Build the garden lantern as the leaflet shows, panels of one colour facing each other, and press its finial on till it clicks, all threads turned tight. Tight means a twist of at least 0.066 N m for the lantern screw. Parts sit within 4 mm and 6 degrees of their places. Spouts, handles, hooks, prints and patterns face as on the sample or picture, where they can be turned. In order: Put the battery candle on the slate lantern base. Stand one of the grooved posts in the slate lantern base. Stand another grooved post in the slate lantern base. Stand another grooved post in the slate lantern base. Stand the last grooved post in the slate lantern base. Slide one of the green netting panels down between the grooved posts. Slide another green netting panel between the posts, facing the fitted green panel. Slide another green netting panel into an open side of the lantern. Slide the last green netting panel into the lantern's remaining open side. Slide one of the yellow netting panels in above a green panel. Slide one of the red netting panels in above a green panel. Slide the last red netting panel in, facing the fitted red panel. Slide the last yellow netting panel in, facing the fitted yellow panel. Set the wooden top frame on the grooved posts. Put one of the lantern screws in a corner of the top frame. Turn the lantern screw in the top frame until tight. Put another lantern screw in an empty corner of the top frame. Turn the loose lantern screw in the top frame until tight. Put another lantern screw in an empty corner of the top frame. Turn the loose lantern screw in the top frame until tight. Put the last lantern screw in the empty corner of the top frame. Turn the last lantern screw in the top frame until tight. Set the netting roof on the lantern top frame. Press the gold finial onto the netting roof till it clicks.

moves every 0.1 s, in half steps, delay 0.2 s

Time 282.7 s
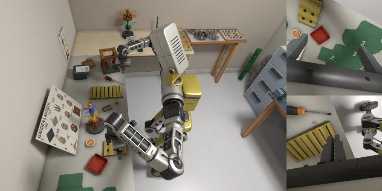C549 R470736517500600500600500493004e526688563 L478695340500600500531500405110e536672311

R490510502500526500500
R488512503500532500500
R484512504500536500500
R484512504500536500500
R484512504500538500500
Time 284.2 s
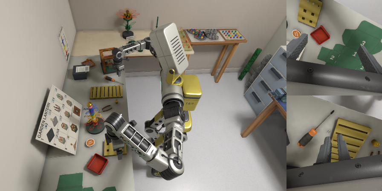C549 R459745519500600499555499416014e519692559 L478695340500600500531500405110e536672311

R484512504500536502500
R484514504500538500500
R484516504500538500500
R484518504500536500500
R486520503500536500500
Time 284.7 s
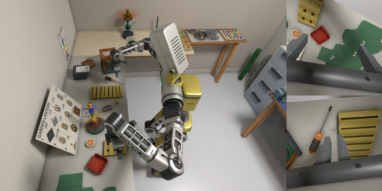C549 R455749520500600500522500402014e516693558 L478695341500600500531500405110e536672311

R486522503500536500500
R484522502500536500500
R484526504500538500500
R484532504500538500500
R484538504500536502500
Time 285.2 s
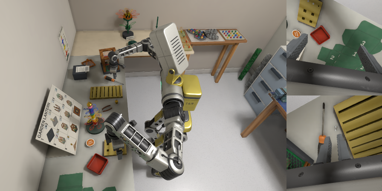C549 R451754520500600500487500401014e513695556 L478695341500600500531500405110e536672311

R486546503500534502500
R490550502500526500500e492514492
R494548501500514500500e492512492
R496528501500506500500e495506495
R500510500
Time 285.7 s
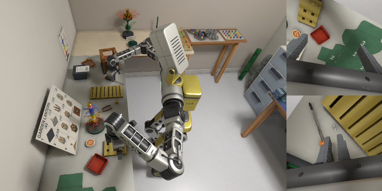C549 R448766521500600500459500409014e511699553 L478695341500600500531500405110e536672311

hold
hold
R500502498500494500500
R500504498500490500500
R499506496500488500500
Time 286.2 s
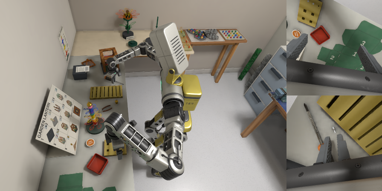C549 R447769521500600500459500409014e511700553 L478695341500600500531500405110e536672311

R501510496500488502500
R502514498502488502500
R502518500502492500500
R500522498
R498524500
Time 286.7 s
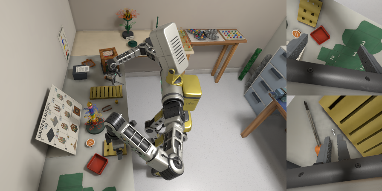C549 R447772520500600501468501405014e510701552 L478695341500600500531500405110e536672311

R500516500
hold
hold
hold
hold
R498502500
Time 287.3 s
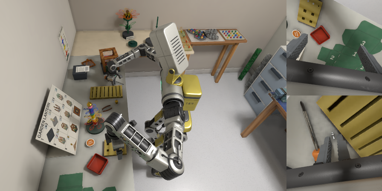C549 R447775520500600501469501405014e510702552 L478695341500600500531500405110e536672311

R498506500
R500510500
R500510500
R500508500
R500508500
R500510500
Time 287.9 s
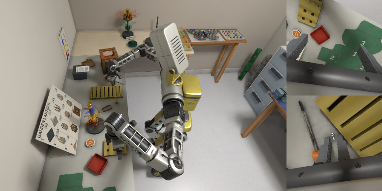C549 R447777520500600501468500405014e510703552 L478695340499600500531500405110e536672311

R500500500
hold
hold
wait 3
R502500498498500500500
hold
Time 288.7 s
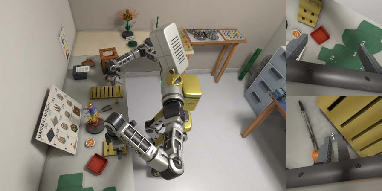C549 R447777520500600501469501405014e510703552 L478695341500600500531500405110e536672311

hold
hold
R500500500500500500486
hold
hold
hold
